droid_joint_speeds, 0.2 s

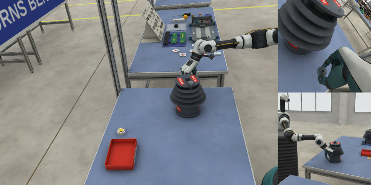R joints 13 65 71 78 -58 -25, 443 -639 91, 0 1 -100, 100 7 0, 11, tips 15 29 124, 15 65 125, 6 45 63, -10 43 56, -22 42 51. Torso joints 344. Base. Camera 1222 418 923, -32 -77 -56, -88 46 -12

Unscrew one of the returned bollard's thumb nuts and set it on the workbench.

[0.03, -0.37, -0.27, -0.37, 0.23, -0.03, 1.00, 0.000, 0.000, 0.000, 0.000, 0.000, 0.000, 0.000, 0.000, 0.000, 0.000, 0.000, 0.000, 0.000, 0.000, 0.000, 0.000, 0.000, 0.000, 0.00]
